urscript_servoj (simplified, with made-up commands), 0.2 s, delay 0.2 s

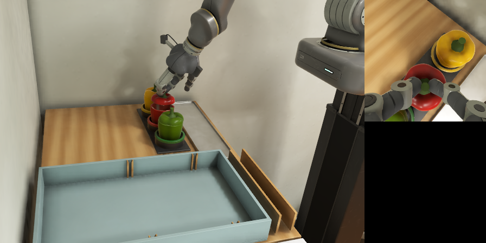R joints -7 35 -23 130 48 -10 88, 533 -209 147, 31 -39 -87, -78 -63 0, 8, tips 0 -17 175, 30 100 173, 0 14 178, -30 101 173. Torso joints 881. Camera 835 862 596, -29 -84 -45, -95 29 7
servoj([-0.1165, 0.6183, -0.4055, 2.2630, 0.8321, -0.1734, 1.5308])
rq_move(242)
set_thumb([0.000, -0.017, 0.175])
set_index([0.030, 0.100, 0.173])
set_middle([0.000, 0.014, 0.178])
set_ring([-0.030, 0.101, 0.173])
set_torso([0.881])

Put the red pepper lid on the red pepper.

servoj([-0.0606, 0.6487, -0.3448, 2.2513, 0.8167, -0.2140, 1.5626])
rq_move(255)
set_thumb([0.000, -0.013, 0.174])
set_middle([0.000, 0.008, 0.176])
